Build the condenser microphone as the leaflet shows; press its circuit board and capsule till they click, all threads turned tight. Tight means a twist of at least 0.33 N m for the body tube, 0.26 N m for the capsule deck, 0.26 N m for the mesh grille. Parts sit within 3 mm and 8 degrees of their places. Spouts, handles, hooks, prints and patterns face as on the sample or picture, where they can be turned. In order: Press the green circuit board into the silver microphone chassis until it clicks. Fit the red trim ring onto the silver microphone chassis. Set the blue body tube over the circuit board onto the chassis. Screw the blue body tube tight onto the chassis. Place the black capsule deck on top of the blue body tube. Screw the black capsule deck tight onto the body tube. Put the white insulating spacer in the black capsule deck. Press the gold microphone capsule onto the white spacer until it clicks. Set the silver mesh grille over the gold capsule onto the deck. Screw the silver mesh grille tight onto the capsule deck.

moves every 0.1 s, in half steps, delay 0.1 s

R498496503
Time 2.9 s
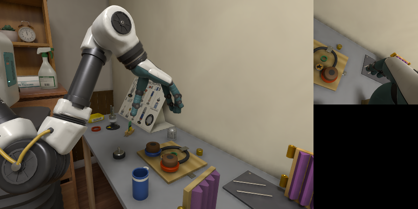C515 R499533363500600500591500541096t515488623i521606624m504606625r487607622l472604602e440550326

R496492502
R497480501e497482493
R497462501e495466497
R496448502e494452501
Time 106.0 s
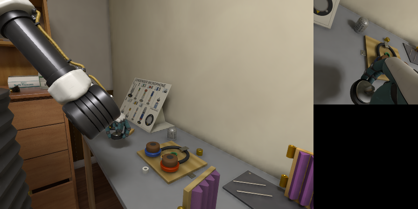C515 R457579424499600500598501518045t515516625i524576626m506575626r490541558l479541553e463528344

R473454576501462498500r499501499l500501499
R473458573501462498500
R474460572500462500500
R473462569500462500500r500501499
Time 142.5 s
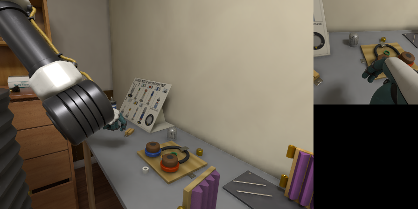C515 R455572418501588547600500497057t515511624i524583626m506583625r490540566l479539560e463523327

R520552405518530498500
R520552410514524497500
R516544429509518497500
R510538449506512499500
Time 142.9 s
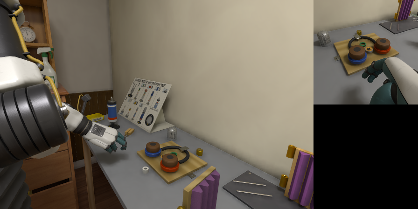C515 R459581401512583555598500479057t515511624i524583626m506583625r490540566l479539560e452522308

R504524472
hold
R498500499500500500500
hold
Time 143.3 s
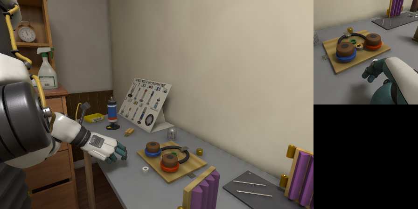C515 R461587394515581557597500474057t515511624i524583626m506583625r490540566l479539560e449520303

hold
R498496503
hold
Rt500499500i499501500m500498499
Rt500493501i498508501m499484493
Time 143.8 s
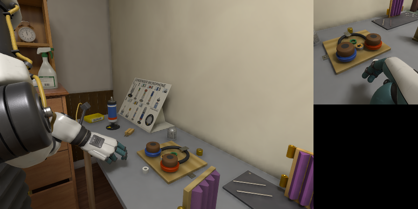C515 R461587394515581557596500474057t515511624i524583626m506583625r490540566l479539560e449520303

Rt500485501i495516500m499470477
Rt500481499i494519498m500466462
Rt501485497i494514497m500478462
Ri498507498m500493475
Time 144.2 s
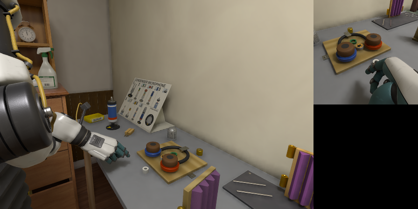C515 R461587394515581557596500474066t515494625i518601625m505548594r490540566l479539560e449520303

Rt500496499i498502499m501498487
Rm501499494
hold
B500499499
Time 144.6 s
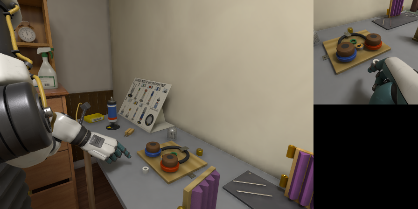C515 R461587394515581557596500474072t515488623i515605624m506544576r490540566l479539560e449520303

B502496490
B506489473
R499498502 B509480454
B511474441
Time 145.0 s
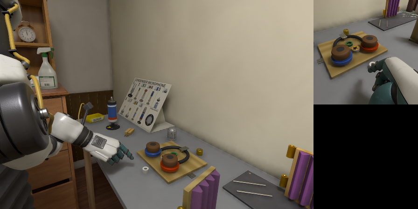C515 R464586392517581556596500471072t515488623i515605624m507544575r490540566l479539560e449520302

B511473438
B511475442
B509480454
B506488471
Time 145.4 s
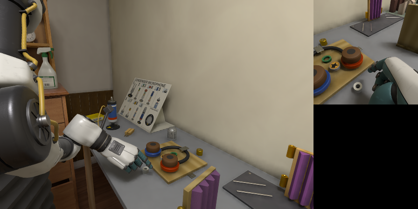C515 R484587382527581552588500453072t515488623i515605624m507544575r490540566l479539560e452520296

hold
hold
hold
hold
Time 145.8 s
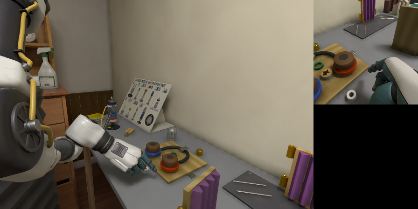C515 R486586379529581551587500450072t515488623i515605624m507544575r490540566l479539560e451520294

hold
hold
hold
hold
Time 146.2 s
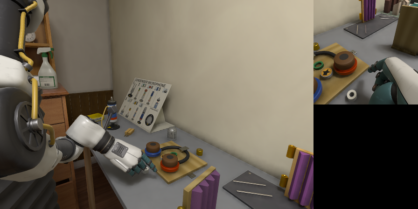C515 R487587379529581551587500450072t515488623i515605624m507544575r490540566l479539560e452520294

hold
hold
hold
R502498501t500508501i500486502
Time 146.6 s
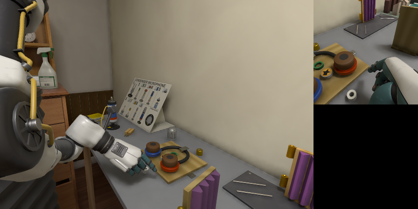C515 R486587379529581551587500450072t515488623i515605624m507544575r490540566l479539560e452520294

R504498501500502500500t500511501i500482502
Rt500514501i500484501
Rt500512500i500488500
Rt500512500i500489500
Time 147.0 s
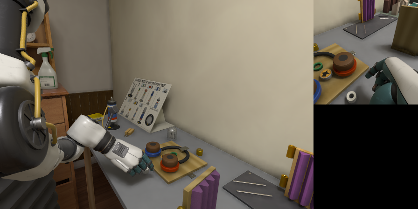C515 R487587379530581551586500449050t515501624i515587625m507544575r490540566l479539560e453520294

Rt500513500i500488500
Rt500512500i500489500
Rt500511500i500495500
Rt500509500i500496500
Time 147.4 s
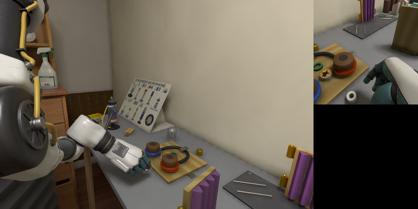C515 R487587379530581551586500449028t515516624i515573626m507543574r490540566l479539560e453520294

R499500504t501506499i501490498m500500499r500500499l500501499
R498500506t500503500i500498500m499500500r499500500l500501500
Rt501510498i501489498m500500499r500500499l500500499
Rt499500501i499504501
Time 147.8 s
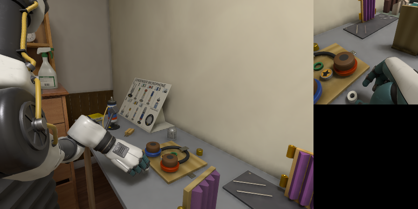C515 R487587379530581551586500449017t515523624i516567625m506543574r490540566l478539559e453520295

Rm500500501r500500501l501500500
Rm500500501r500500501
R499502504t500498500
R504514512
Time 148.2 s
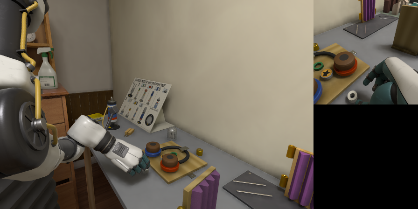C515 R487587379530581551586500449018t515523625i515570626m506543574r490540566l479539559e453520295

R508524520
R511532524
R511532524500502500500
R508526520
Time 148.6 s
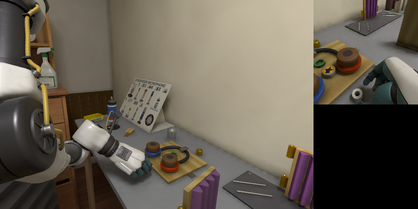C515 R489593383530581551586500449019t515523625i515570626m507543574r490540566l479539559e453524298

R506516513
R500508507
R499500504
hold
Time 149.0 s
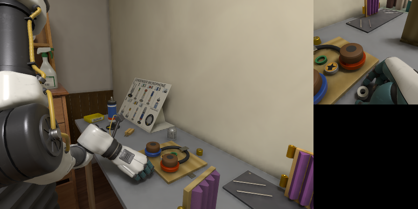C515 R491596385530581551586500449019t515523624i515570626m507543574r490540566l479539559e452527302

R499498502
Rt500503500i500497500
Rt500506500i500494500
hold
Rt499505500i500494500
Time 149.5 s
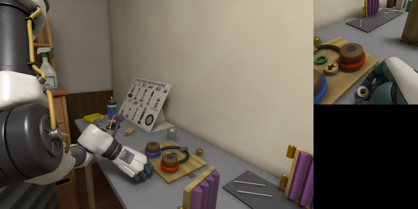C515 R491596385530581551586500449015t515525625i515568626m507543574r490540566l479539559e452527302

Rt499505500i500494500
Ri501494500
Rt500503499i501496499
Rt500507497i501492497m500500498r500500498l500500499
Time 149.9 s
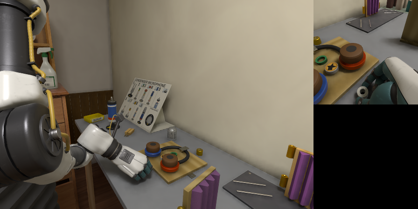C515 R491596385530581551586500449009t515529625i515563626m507543574r490540566l479539559e452527302

Rt500510497i501491497m500500497r500500497l500500497
R499484502t500506498i500495498m500500497
R496464502m500500497r500500497
R491452513499496497500t501505499i501496499m500500497r500500497l500500498
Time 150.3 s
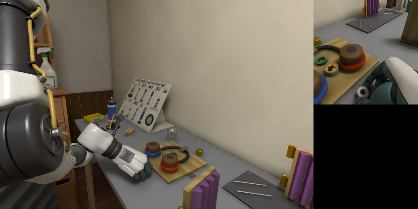C515 R491594385530581551586501449009t515529624i515562625m507544572r490540563l479539557e453526302

R484450528498492499500m500500497
R474446550500486500500m500500497r500501498l500501498
R464442572500480500500
R458440585500474500500
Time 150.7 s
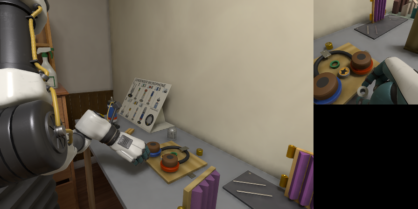C515 R487584392526581552589500455009t515529624i516563626m507544568r490541560l478540554e454526302

R456440591500470500500
R456442591500466500500
R454444590500462500500i500494498
R454446590500460500500r500501499
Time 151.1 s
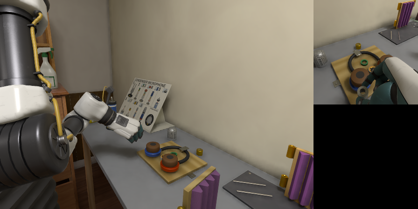C515 R478573410515581557597500475009t515529624i516563626m507544567r490541560l479540554e451533309

R458448588501458498500
R461452584501458498500i501495499m500500499
R461454584500460500500
R459456583500460500500
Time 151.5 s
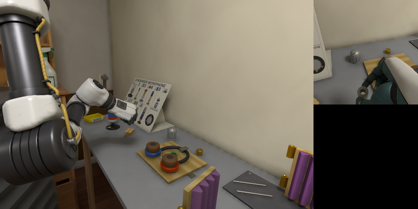C515 R469563428498581559600499504009t515529624i515562625m507544567r490542559l479540554e449538318

R458456585500458500500t501505499
R458456585500458500500t501506498
R457456589500460500500t501506499
R455456593500460500500t501507499i500494498
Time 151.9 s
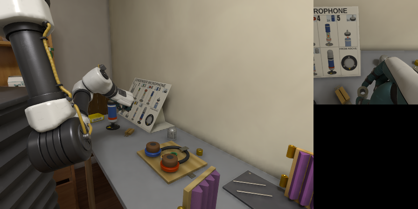C515 R461554445481581556595500532009t515529624i516563626m507544566r490542559l479540554e450543332

R454458594500462500500i501492498m500501499r499500499l500500499
R453458596500464500500t501509498i501491497m500501498r499501498l500501498
R452460600500464500500t501510497i501490497m500501498
R451468599500470500500t502511497i502489497m500500498r500501498l500501498
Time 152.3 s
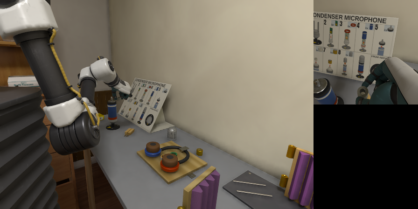C515 R452547461469581550585500553009t516530625i515562625m507545566r490542558l478541553e448546352

R452476593500476500500
R460492574500482500500m500500498
R473508552500488500500t501511497r500500499
R486514524500494500500t500510497i501490497
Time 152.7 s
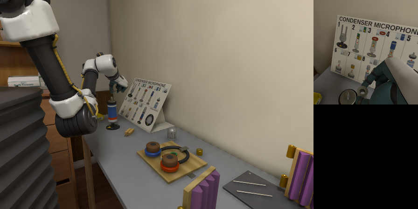C515 R442543482460581542572500569009t516530624i516562626m507545563r490543557l478542551e440545373

Rt500506498i500494498
Rt500504499i500495499m500500502r500500501l501500501
Rm500499503r500499502l501499502
hold
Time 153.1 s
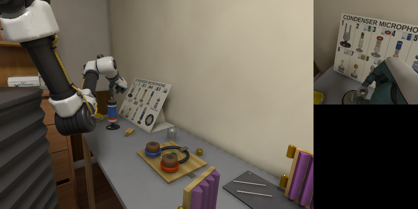C515 R442545483459581541571500570009t516529624i515563626m507545563r490543557l478542552e438544375

Rm499500502r500499502
hold
R498498496
hold
hold
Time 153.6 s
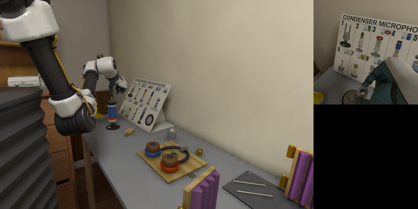C515 R441545483459581542571500570009t516529624i515562626m506544566r490541559l479541553e438545375

hold
R486500510
R474504521503500499500
R469510525
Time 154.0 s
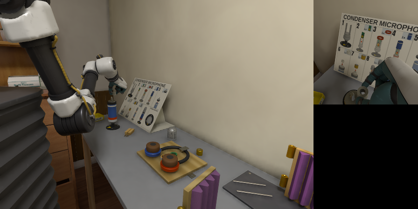C515 R441545484459581542571500570009t516529624i515562626m506544566r490541559l479541553e437545375

R474512521
R485514512
R493514503
R497516498
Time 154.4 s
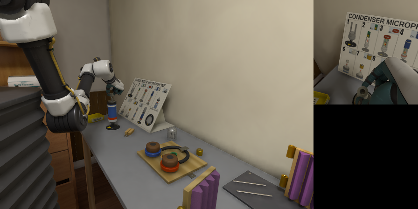C515 R436548488459581543571499570009t516529624i515562626m506544566r490541559l479541553e430545378

R499514497
R499514497
R498512499
R497512498
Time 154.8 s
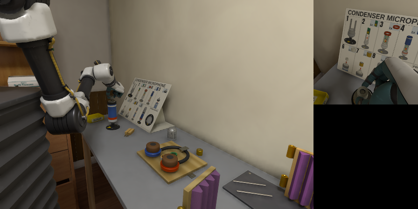C515 R436552488459581543571499570009t516529624i515562626m506544566r490541559l479541553e430545376

R498512499
R498506499
hold
hold
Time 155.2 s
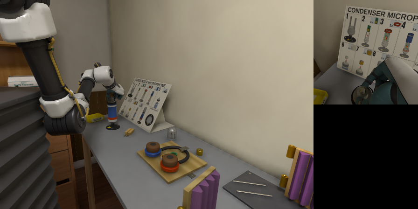C515 R436554488459581543571499570009t516529624i515562626m506544566r490541559l479541553e430545375

Rt500502499i500497499
R498492499t500501500i500499500
R499480497t500498500i500502500
R503470495t500496500i500504500
R519474486501504498500t500491500i500511499m500500502r500500502l500500502
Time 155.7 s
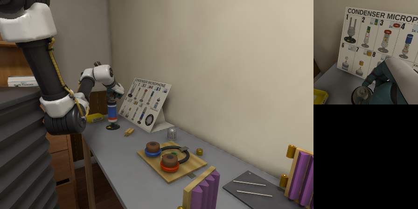C515 R436552488459581543571499570012t516528624i515564626m506544566r490541559l479541553e430545375

R537486474499508497500t500493500i500509499m500499505r500498503l500500503
R558500460495514497500t500497500i500505500r500498503
R575508449492518494500m500500505r500499503
R585512441490524493500m500500504l500500502
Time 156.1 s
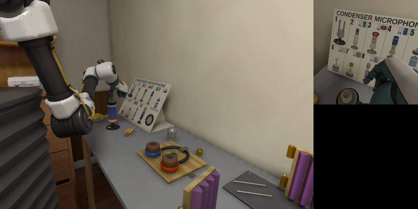C515 R443551484463582544575499566022t515521624i515573625m506543570r490540562l478541556e437545372

R588516441491528492500m500500502r500500502
R587518442488530492500m500500502r500500502
R585520444487532491500r500500502l500499501
R582518446486534493500
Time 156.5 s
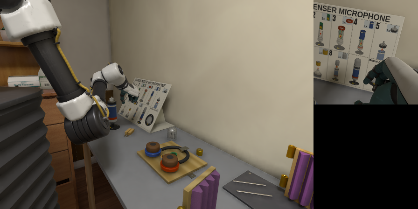C515 R464555470476587543587499549022t516522624i515573626m506543574r490540565l478541558e452544363

R579520447486536493500
R576520452484536494500l501500501
R576520452483536496500
R574520453483536496500l501500501
